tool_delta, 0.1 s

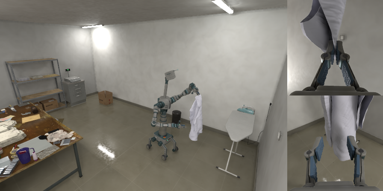R 694 1351 2193, 97 17 17, 17 0 -98, 50. L 875 800 2201, 39 57 -72, 89 -2 46, 2. Base. Camera 2205, 0 34 94, 100 0 0

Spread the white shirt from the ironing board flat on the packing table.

R500500500 L500500499500500500501 B500500500
